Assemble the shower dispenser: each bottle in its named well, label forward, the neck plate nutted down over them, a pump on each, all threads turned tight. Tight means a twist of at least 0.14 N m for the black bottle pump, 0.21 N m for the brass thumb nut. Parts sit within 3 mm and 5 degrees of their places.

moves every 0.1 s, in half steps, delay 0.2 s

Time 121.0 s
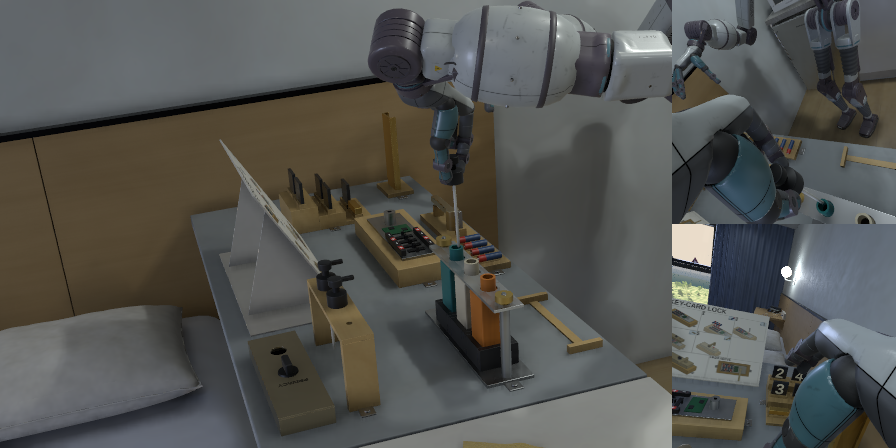C521 R555618739462584462408460504119t521486652i530630654m506630654e681636823 L532612590498600500446499416015t522467653i523419655m509444579e622572559

L500580500e505528506
L500580502
L500574500
L502560500
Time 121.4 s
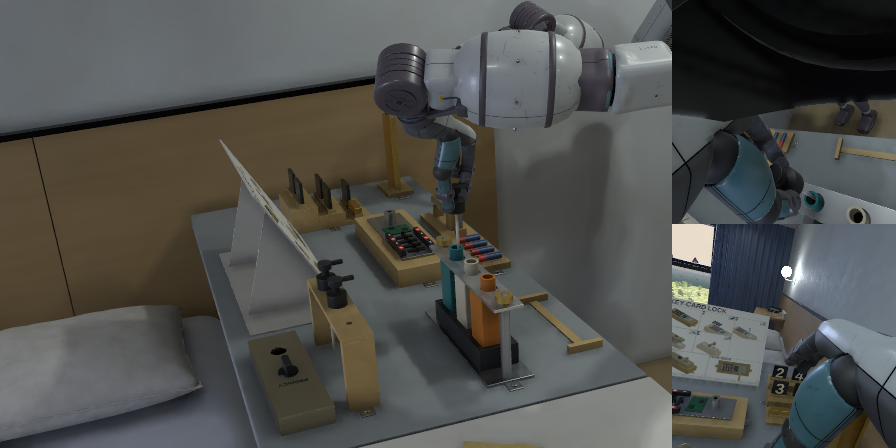C521 R556619739462584462408460504119t521486652i530630654m506630654e681636823 L532626590498600500446499416015t522467653i523419655m509444579e624575559

L502540500
L500518500
hold
hold
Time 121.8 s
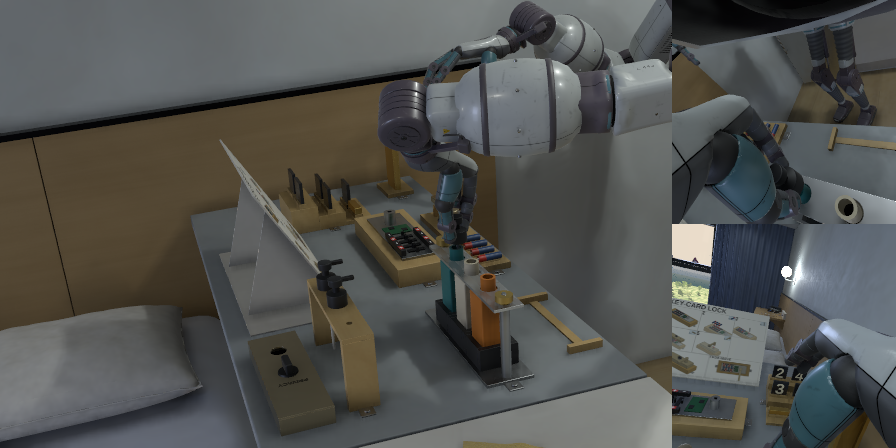C521 R555619739462584462408460504119t521486652i530630654m506630654e681636823 L532638590498600500446499416015t522467653i523419655m509444579e624579560

L500498500
L500498500498500500500
hold
hold
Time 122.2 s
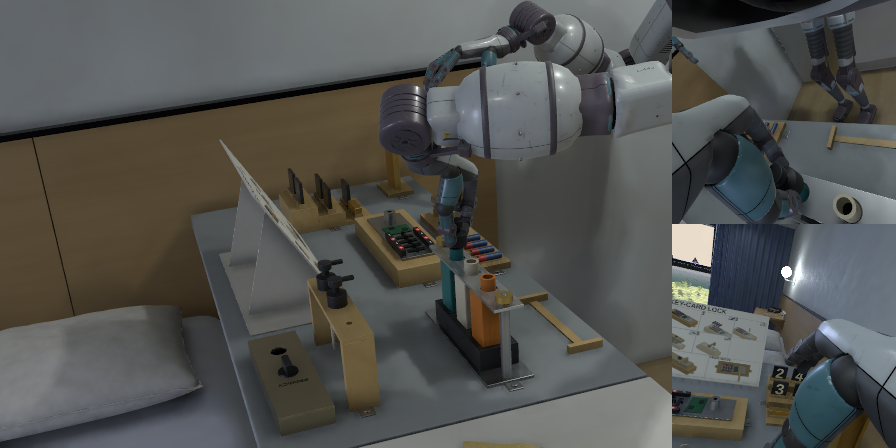C521 R555619739462584462408460504119t521486652i530630654m506630654e681636823 L532639590498600500446498416015t522467653i523419655m509444579e624580561

hold
L496502498500500502500
L494504499498500502500
L496508500
L500510500
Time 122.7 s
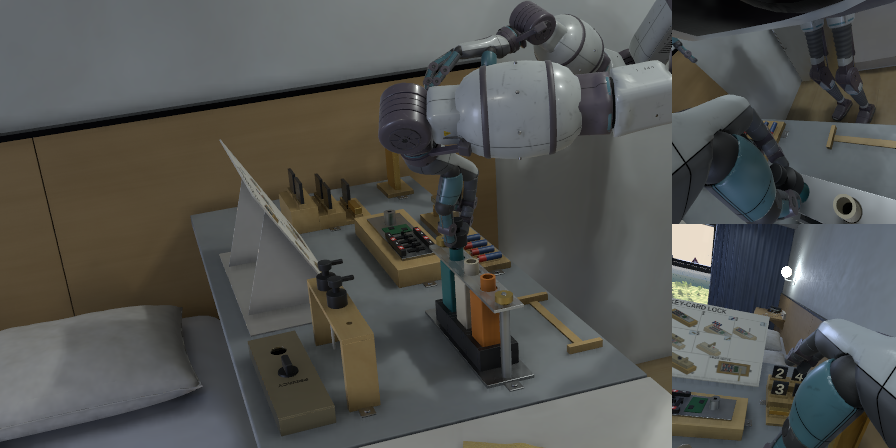C521 R555619739462584462408460504119t521486652i530630654m506630654e681636823 L532639590497600499446498416015t522467653i523419655m509444579e624580561

L502512500
L500510500
L500510500
L500510500
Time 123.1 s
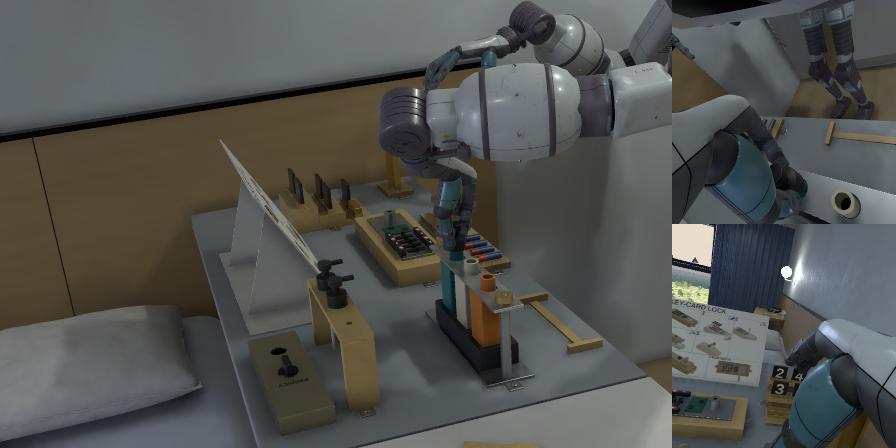C521 R555619739462584462408460504119t521486652i530630654m506630654e681636823 L532641590497600498446497416015t522467653i523419655m509444579e624580561

L500510502
L500508502
hold
hold
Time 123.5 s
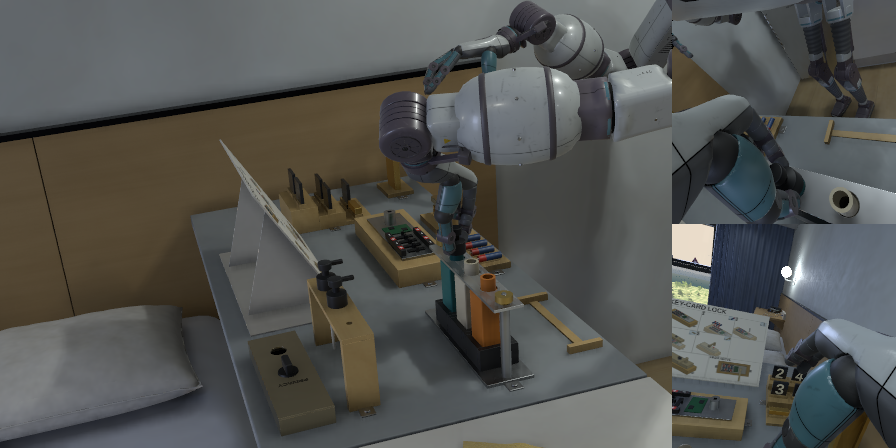C521 R555618739462584462408460504119t521486652i530630654m506630654e681636823 L531643590497600498446497416015t522467653i523419655m509444579e624581561

L500500500
hold
hold
hold
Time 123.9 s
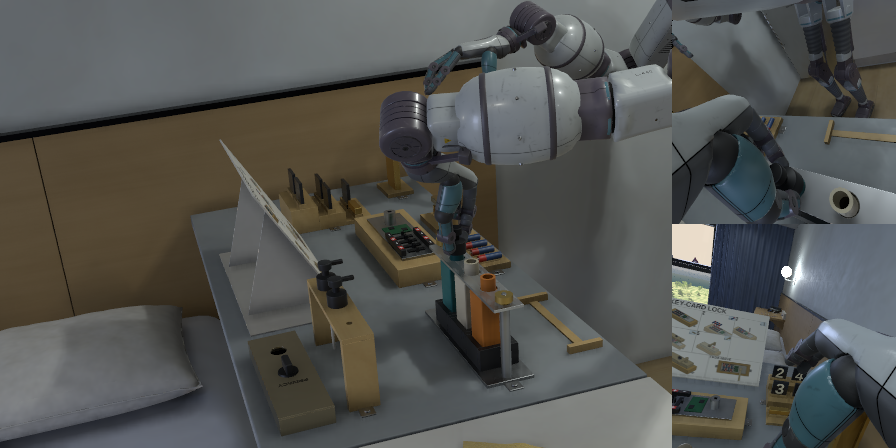C521 R556619739462584462408460504119t521486652i530630654m506630654e681636823 L532643590497600498446496416015t522467653i523420655m509444579e624581561

L500502500
hold
L500502500500508500500
L500502500500530500500
L500502500500550500500
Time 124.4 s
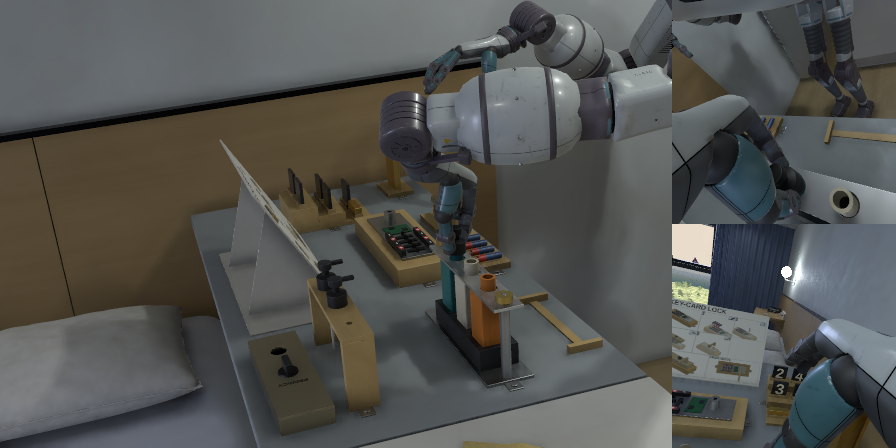C521 R556619739462584462408460504119t521486652i530630654m506630654e681636823 L532643590497600498446497416015t522467653i523420655m509444579e624581561

L500500500500560500500e463484530
L500500500500556498500e466472523
L500500500500534498500
hold
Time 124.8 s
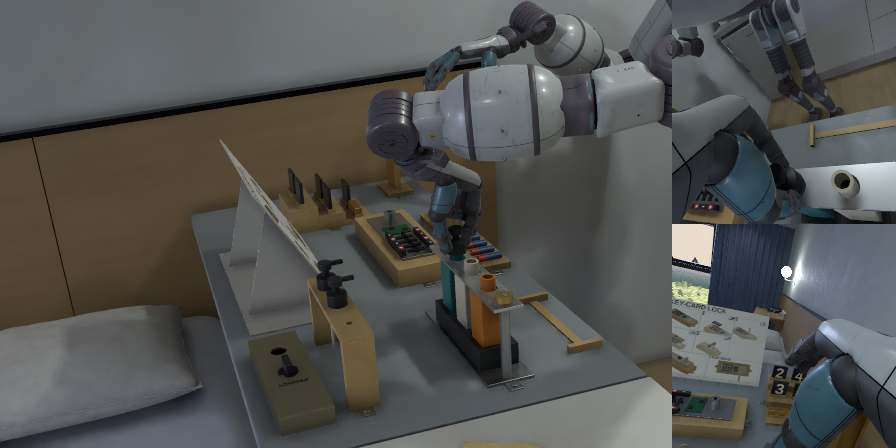C521 R555619739462584462408460504119t521486652i530630654m506630654e681636823 L532643590496600500421496439015t522467653i523420655m509444579e619580565

hold
hold
Lt500488497i502511497
L500502500500502500500t500495499i501505499
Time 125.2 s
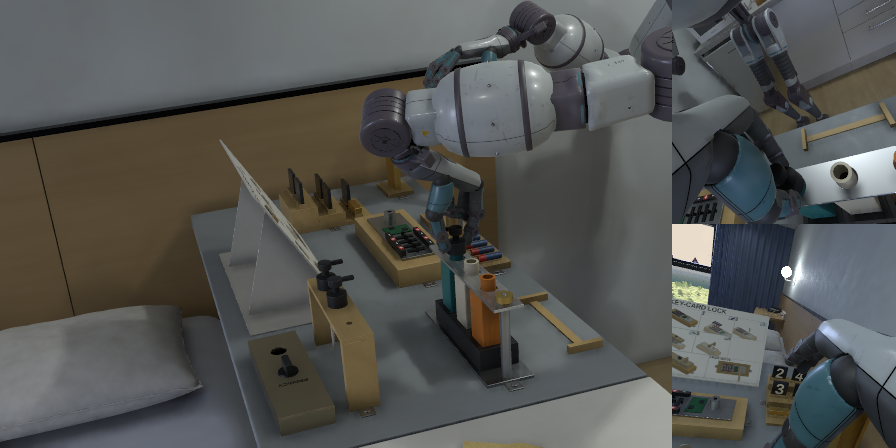C521 R556619739462584462408460504119t521486652i530630654m506630654e681636823 L532643590496600500416497446015t522467653i523420655m509444579e616577567

Lt500501500i499500500
Li500499500
Li500499500
L500498500i500501500
L500484500t500501500i500499500e499480494
L500468500500496500500t500504500i499496500e499466488
